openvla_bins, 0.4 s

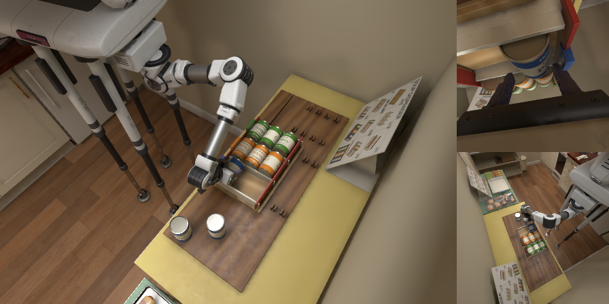R 8 61 1144, 45 -10 89, -81 -46 36, 69. Base. Camera 1093, -6 -55 -83

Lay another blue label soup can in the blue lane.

128 126 125 128 128 128 159 128 128 128
